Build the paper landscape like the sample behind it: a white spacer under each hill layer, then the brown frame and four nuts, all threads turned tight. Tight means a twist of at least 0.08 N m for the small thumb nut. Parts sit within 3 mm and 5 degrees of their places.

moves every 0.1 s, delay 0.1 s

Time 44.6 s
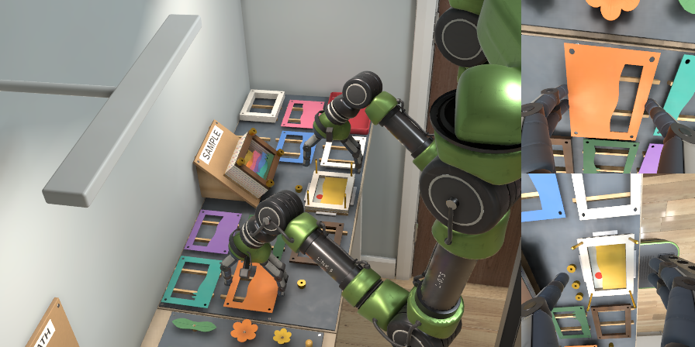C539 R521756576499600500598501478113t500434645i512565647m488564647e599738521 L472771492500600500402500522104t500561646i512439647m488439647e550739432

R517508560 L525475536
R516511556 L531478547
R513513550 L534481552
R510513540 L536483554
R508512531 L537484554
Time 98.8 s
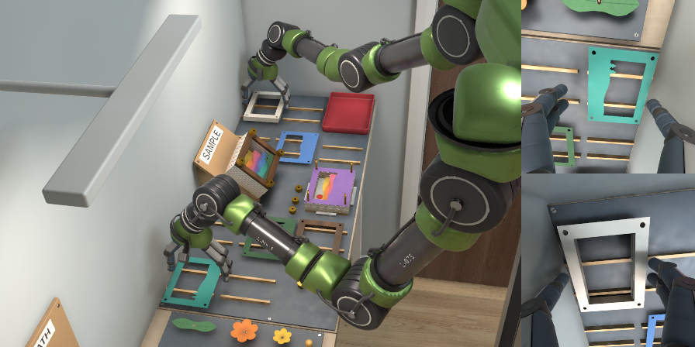C539 R478770670500600500598500478113t500434645i512564647m488564647e543701594 L441765498500600500403500522113t500565646i512435647m488436647e527731446

hold
hold
Rt500505500i500497500m500497500
Rt500504501i500499500m500499500
Rt500507502i500496501m500496501
Rt500501500i500500499m500500499
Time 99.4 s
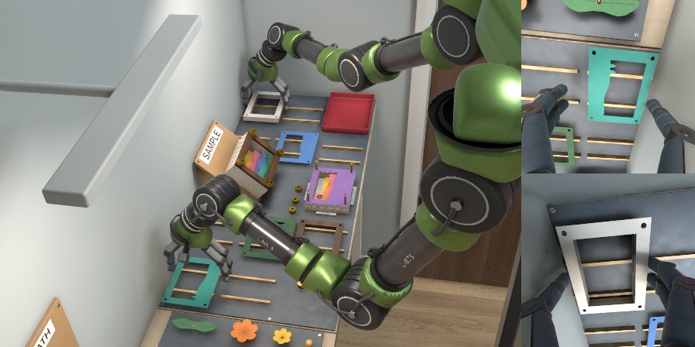C539 R478771670500600500598500478108t500438646i512562647m488562647e543701595 L441765498500600500403500522113t500565646i512435647m488436647e527731446

Rt500504500i500497500m500497500
Rt500505500i500496500m500496500
R501498498t500506501i500495501m500495501
R502494498t500506501i500495501m500495501
R503489497
R505481495i500495501m500495501
R509475490
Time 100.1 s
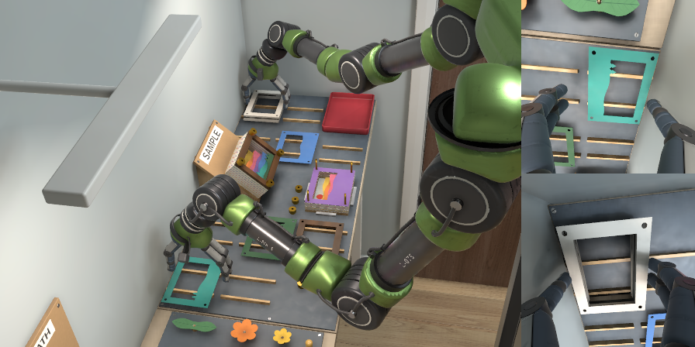C539 R478769669500600500598500478105t500440646i512561647m488561647e544702594 L441765498500600500403500522113t500565646i512435647m488436647e527731446

R517475477
R525480464
R531487453
R535490447
R537492444
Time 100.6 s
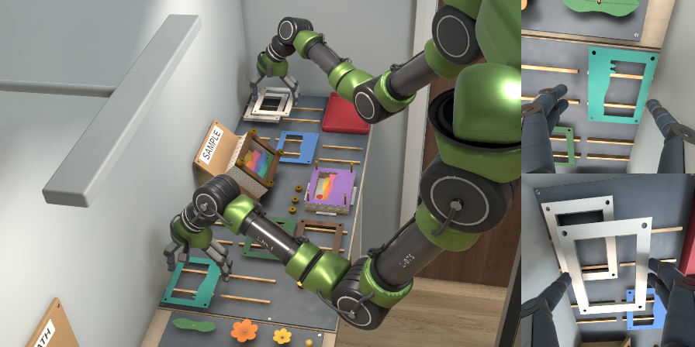C539 R487761656500600501597501478104t500440646i512561647m488561647e551716583 L441765498500600500403500522113t500565646i512435647m488436647e527731446

R537493443
R537494443
R537494444
R537493444
R537493444
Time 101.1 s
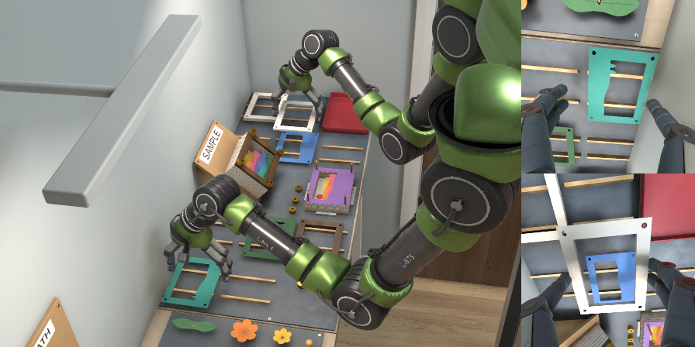C539 R502758631499600501597501478104t500440646i512561647m488561647e564732562 L441765498500600500403500522113t500565646i512435647m488436647e527731446

R536493443
R535494443
R533494443
R529494443
R523494447
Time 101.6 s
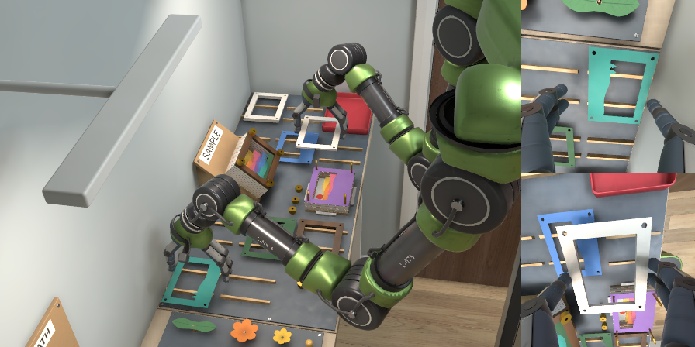C539 R516755606499600501597501478104t500440646i512561647m488561647e578739542 L441765498500600500403500522113t500565646i512435647m488436647e527731447

R518495452
R513496461
R509497469
R506498478
R503498485
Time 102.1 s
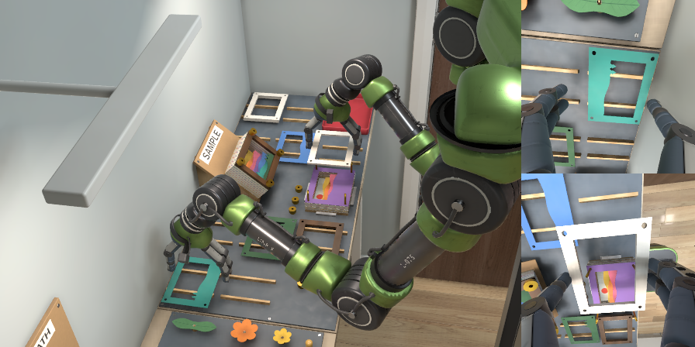C539 R522753587500600501597500478104t500440646i512561647m488561647e589740527 L441765498500600500403500522113t500565646i512435647m488436647e527731447

hold
R501499497
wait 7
R501500499
hold
hold
R499500495
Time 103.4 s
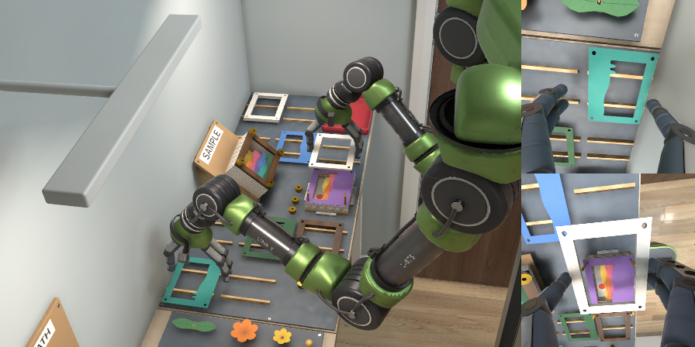C539 R522753584500600500598500478104t500440646i512561647m488561647e591740525 L441765498500600500403500522113t500565646i512435647m488436647e527731447

R498501488
R496503477
R495505468
R495507466
R496509469
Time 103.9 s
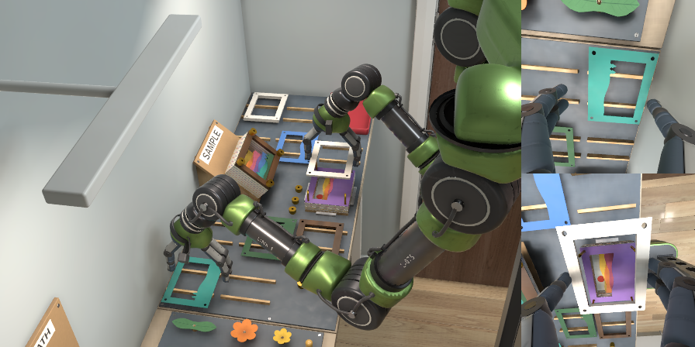C539 R520755576500600500598500478104t500440646i512561647m488561647e595739523 L441765498500600500403500522113t500565646i512435647m488436647e527731447

R497510478
R498510487
R499508494
R500506498
R501505499
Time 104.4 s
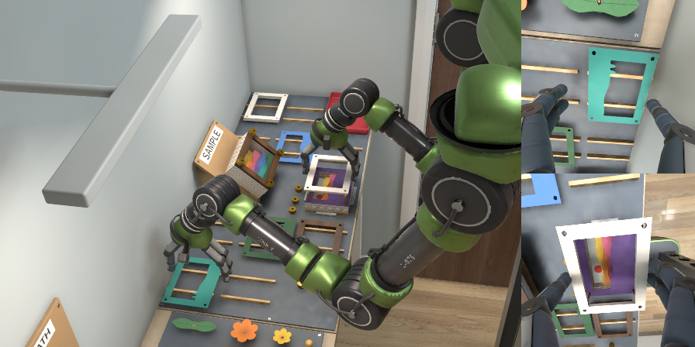C539 R519759569500600500598500478104t500440646i512561647m488561647e602738521 L441765498500600500403500522113t500565646i512435647m488436647e527731447

R501505499
R501504499
hold
hold
hold
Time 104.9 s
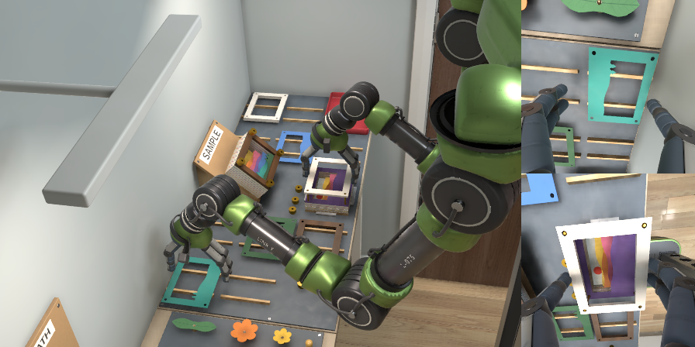C539 R519761569500600500598500478104t500440646i512561647m488561647e602738520 L441765498500600500403500522113t500565646i512435647m488436647e527731447

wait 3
R501503500 L501505499500500499500
R501508500 L501510499500500497500
R501514500 L500515500500500497500
R501517499 L500515500500500497500
R501514499 L500512499
R501510499t500504501i500496501m500496501 L501508499
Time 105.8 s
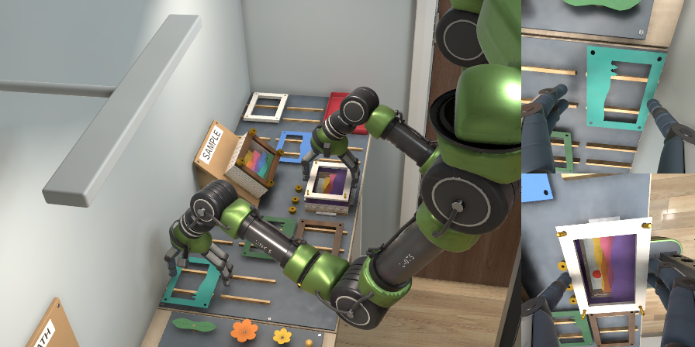C539 R519765569500600500598500478104t500440646i512561647m488561647e604737519 L441770498503600500403503522113t500565646i512435647m488436647e526731447

Rt500501500i500499500m500499500 L502504499
R501500500t500499500i500501500m500501500 L505501499
R501494500t500498500i500502500m500502500 L507501498
R500487500t500497500i500503500m500503500 L509501498
R500476502 L508500498
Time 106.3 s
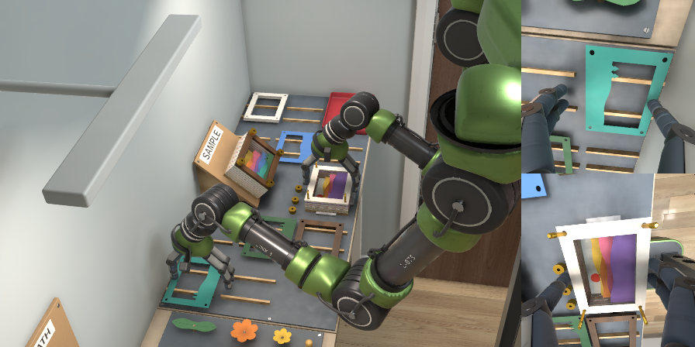C539 R519767569500600500598500478107t500438646i512562647m488562647e605737519 L442772498504600500403504522114t500566645i512435647m488436647e527731446

R501468506t500498500 L507500498
R501472519 L504496499
R502482533t500499500 L501493499
R501491550t500499500 L494491501500500501500
R501497561 L489492502500500503500
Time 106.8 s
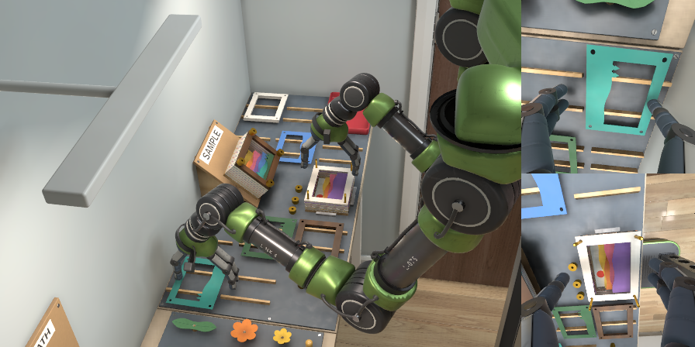C539 R519757575500600500598500478112t500435646i512564647m488564647e597739522 L444771497504600500403504522113t500566646i512435647m488436647e528732445

R497501566 L488495502500500504500
R492504566 L491497502
R481507561 L495498501
R471511553 L498498500
R464514541
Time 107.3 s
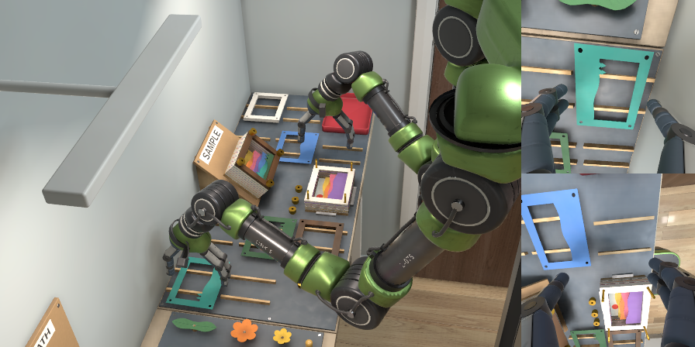C539 R517758603500600500598500478113t500434646i512564647m488564647e581740537 L439769499500600500403500522113t500565646i512435647m488436647e526731447

R462515530
R465514519
R471511513
R480507507
R487504504
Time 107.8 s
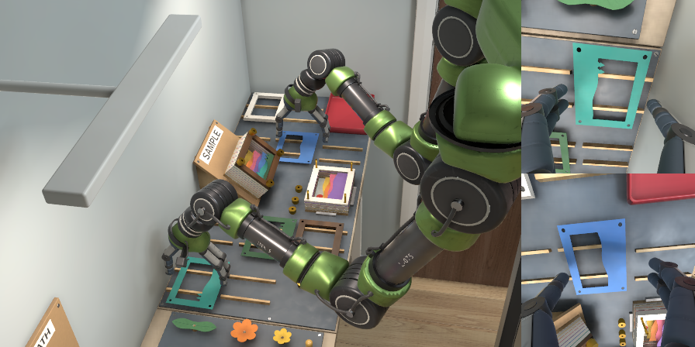C539 R502764618500600500598500478113t500434646i512564647m488564647e571737550 L439769499500600500403500522113t500565646i512435647m488436647e526731447

hold
R498500500
hold
hold
hold
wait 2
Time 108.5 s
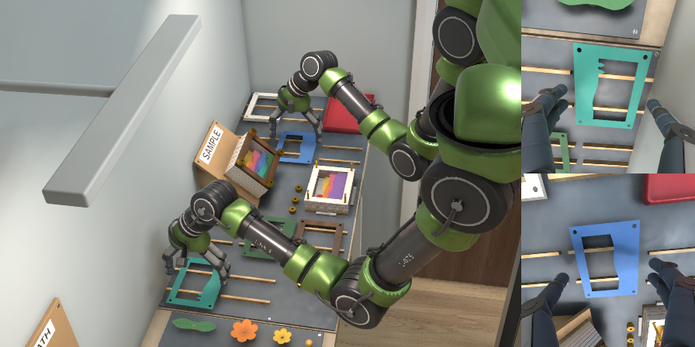C539 R499766619500600500598500478113t500434646i512564647m488564647e569736552 L439769499500600500403500522113t500565646i512435647m488436647e526731447

R500502496
R500507493
R499513491
R499517491
R499517493
R500515496
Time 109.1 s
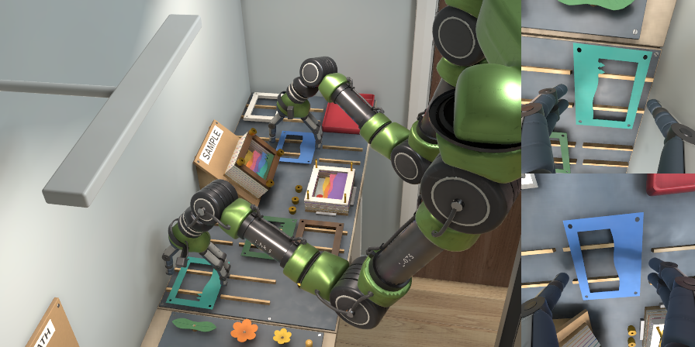C539 R498770617500600500598500478113t500434646i512564647m488564647e570737550 L439769499500600500403500522113t500565646i512435647m488436647e526731447

R501510498
R501506499
hold
hold
hold
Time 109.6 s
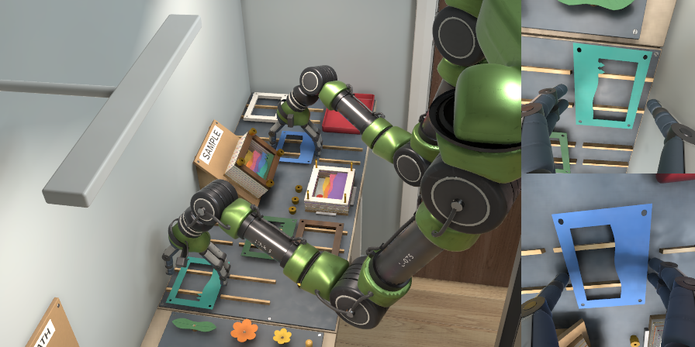C539 R498775616500600500598500478113t500434646i512564647m488564647e571737548 L439769499500600500403500522113t500565646i512435647m488436647e526731447

Rt500501500i500499500m500499500
Rt500505501i500496501m500496501
Rt500506501i500495501m500495501
Rt500506501i500495501m500495501
R501498500t500504501i500496501m500496501
R501495501t500504500i500496500m500496500
R503488502
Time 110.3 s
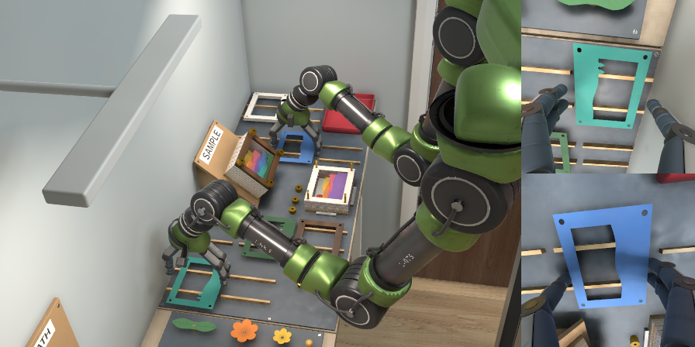C539 R498775616500600500598500478106t500439646i512561647m488562647e571737548 L439769499500600500403500522113t500565646i512435647m488436647e526731447

R506479502
R515472501t500505501i500496501m500496501
R527469499t500506501i500495501m500495501
R539469494
R547470489
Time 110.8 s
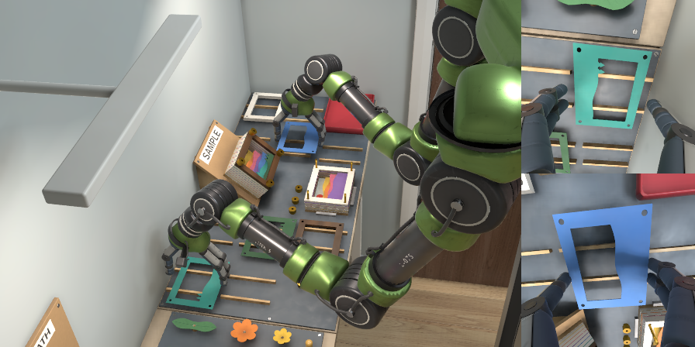C539 R503766617500600500598500478104t500439646i512561647m488561647e572737549 L439769499500600500403500522113t500565646i512435647m488436647e526731447

R547474480
R540479469
R529485458
R518490449
R509494447
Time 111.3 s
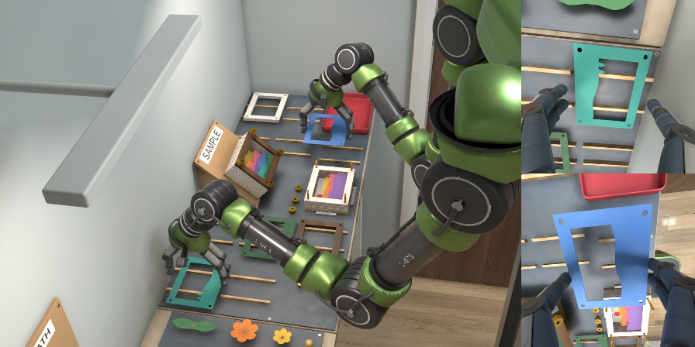C539 R520755606499600501598501478104t500439646i512561647m488561647e581740538 L439769499500600500403500522113t500565646i512435647m488436647e526731447

R504496451
R502497459
R501498466
R501499475
R501499483
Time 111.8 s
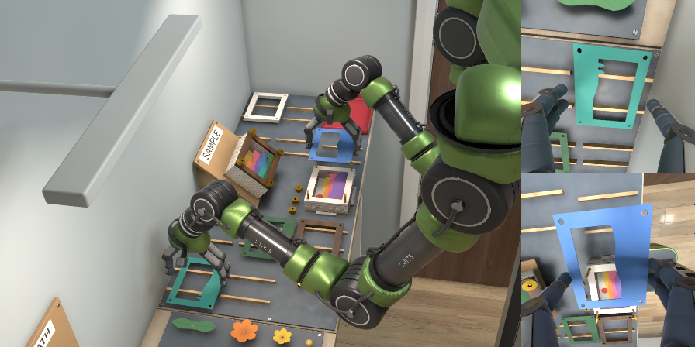C539 R522753586500600501598500478104t500439646i512561647m488561647e590740526 L439769499500600500403500522113t500565646i512435647m488436647e526731447

R501499490
hold
hold
hold
hold
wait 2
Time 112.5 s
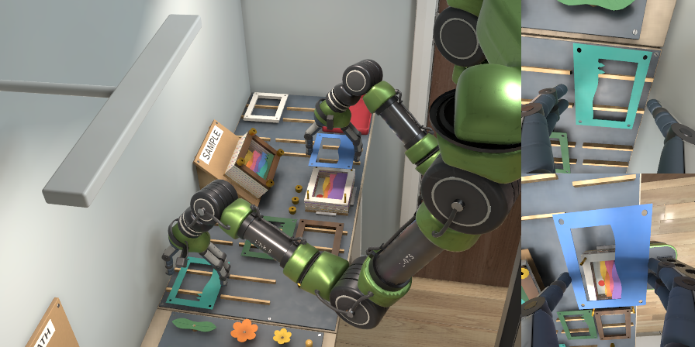C539 R522753581500600500598500478104t500439646i512561647m488561647e593739524 L439769499500600500403500522113t500565646i512435647m488436647e526731447

hold
R500500494
R499502487
R497504476
R496507467
R495509465500500501500
R496510469
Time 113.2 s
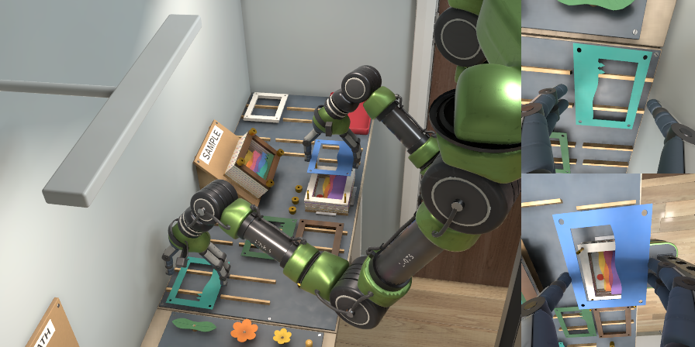C539 R520755575500600500598500478104t500439646i512561647m488561647e597739522 L439769499500600500403500522113t500565646i512435647m488436647e526731447

R497511478
R498511487
R499509494
R500506498
R501505499
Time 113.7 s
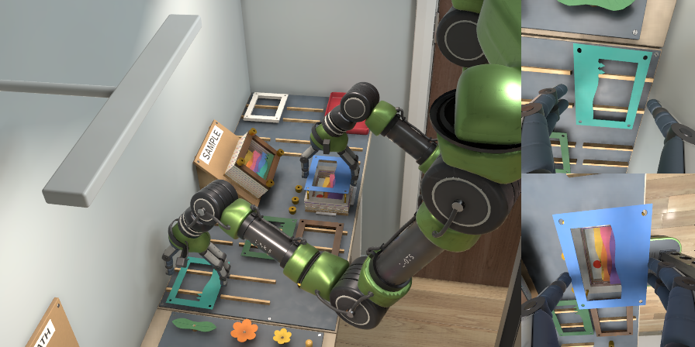C539 R518760566499600500598501478104t500439646i512561647m488561647e604738520 L439769499500600500403500522113t500565646i512435647m488436647e526731447

R501505499 L501499499
R501504500
R501502500
hold
hold
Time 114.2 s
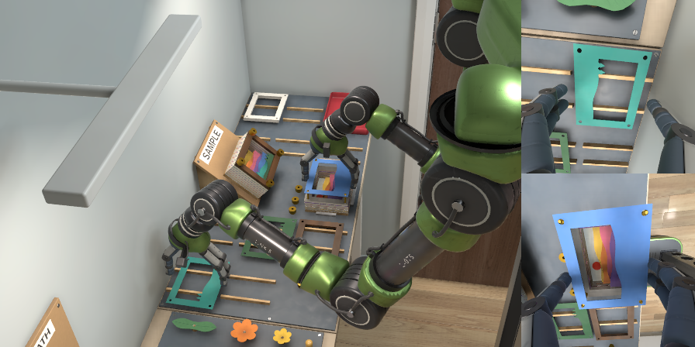C539 R518762566499600500598501478104t500439646i512561647m488561647e605737520 L439769498500600500403500522113t500565646i512435647m488436647e526731447

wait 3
R501503499
R501506499
R501511499
R501513499
R501512499
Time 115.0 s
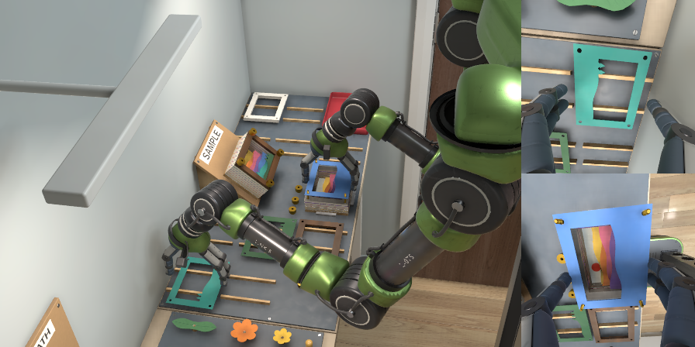C539 R518764565499600500598501478104t500439646i512561647m488561647e606737519 L439769498500600500403500522113t500565646i512435647m488436647e526731447

R501508499t500504500i500497500m500497500
R500504500t500501500i500499500m500499500
Rt500499500i500501500m500501500
Rt500498500i500502500m500502500
Rt500498500i500503500m500503500
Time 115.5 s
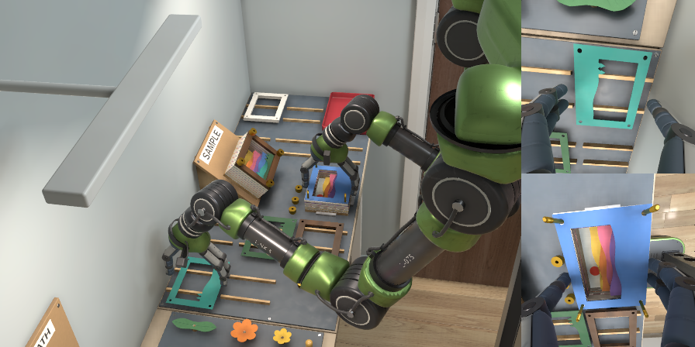C539 R518767565499600500598501478106t500438645i512561647m488561647e607737519 L439769498500600500403500522113t500565646i512435647m488436647e526731447

hold
R501499499t500498500i500501500m500501500
hold
R501498499t500498500m500501500
R501494500i500501500
R501488500
R501477501
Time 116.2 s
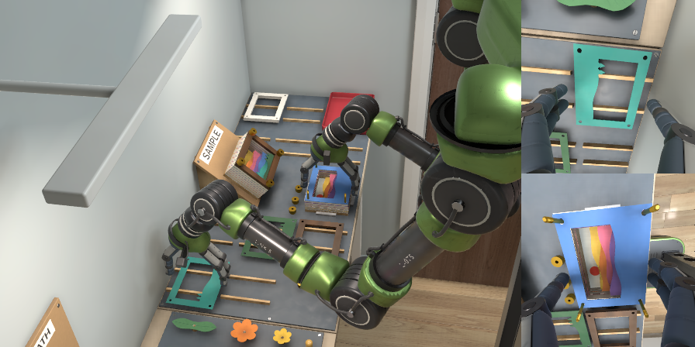C539 R518767565499600500598501478113t500435645i512564647m488564647e607737519 L439769498500600500403500522113t500565646i512435647m488436647e526731447

R501469505
R501472518
R502481534
R502491549
R502496558
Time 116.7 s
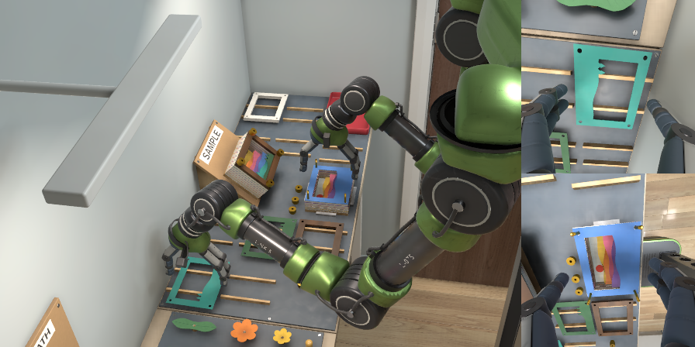C539 R519757571499600500597501478113t500434645i512565647m488565647e599738521 L439769498500600500403500522113t500565646i512435647m488436647e526731447

R502499563
R500500564
R496500563
R490501562
R483502561
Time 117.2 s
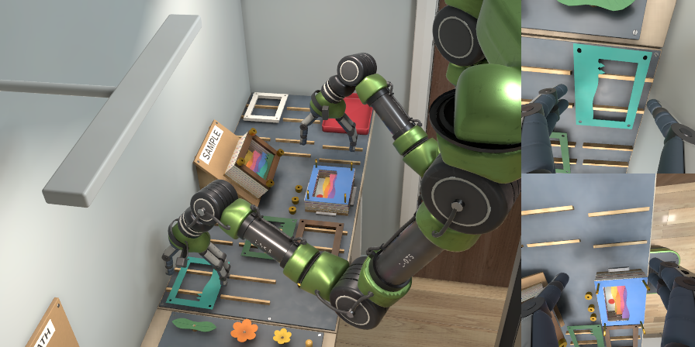C539 R519756599499600500598501478113t500434645i512565647m488565647e584740534 L439769499500600500403500522113t500565646i512435647m488436647e526731447

R477503559
R471503556
R466504553
R463504550
R462505550
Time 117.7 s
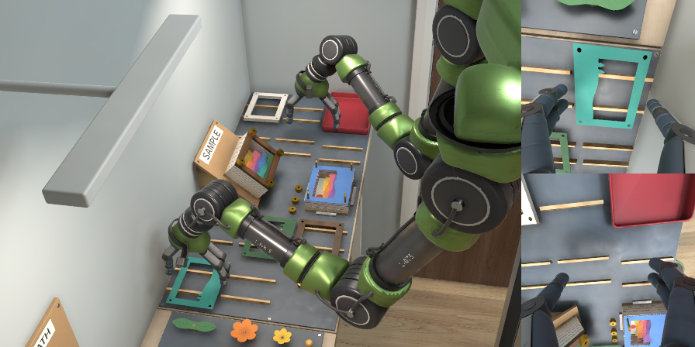C539 R510758626500600499598500478114t500434645i512565647m488565647e571736555 L439769499500600500403500522113t500565646i512435647m488436647e526731447

R462505549
R462505549
R462505548
R463504547
R467504542
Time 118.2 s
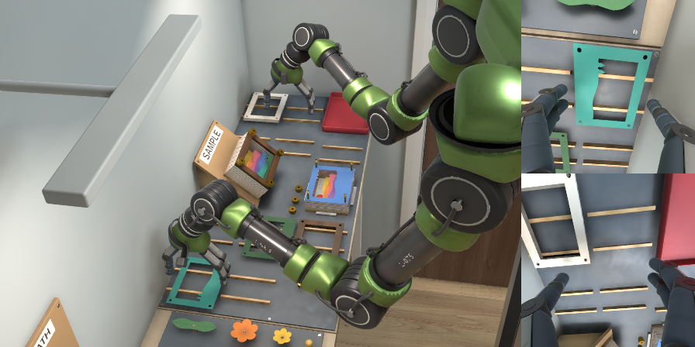C539 R494761650500600499598500478114t500434645i512565647m488565647e557724575 L439769499500600500403500522113t500565646i512435647m488436647e526731447

R471503536
R477503528
R482502522
R487501515501500500500
R492499509
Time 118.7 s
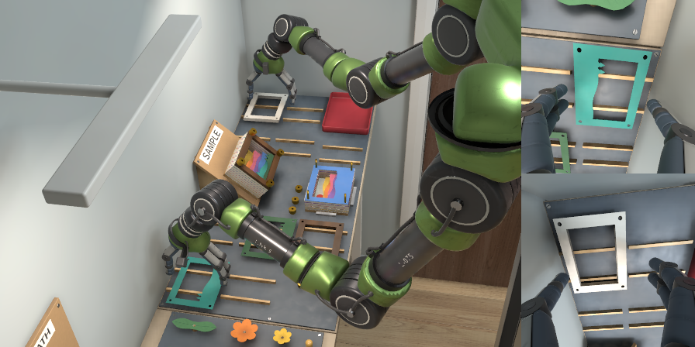C539 R482763666500600500598500478114t500434645i512565647m488565647e547708590 L439769499500600500403500522113t500565646i512435647m488436647e526731447

R496499504
hold
hold
hold
hold
hold
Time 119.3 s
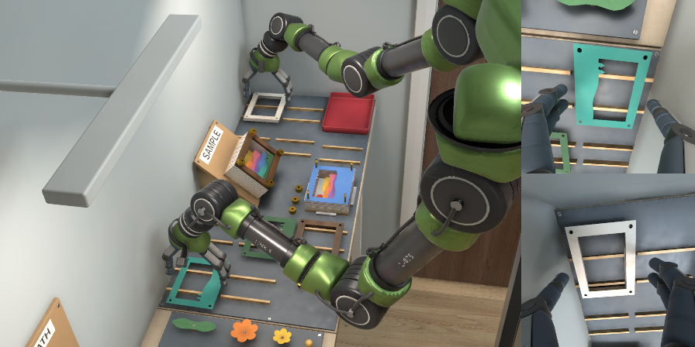C539 R480764669500600500598500478114t500434645i512565647m488565647e545704593 L439769499500600500403500522113t500565646i512435647m488436647e526731447

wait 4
R501497498
hold
hold
hold
R499502498
R497506496
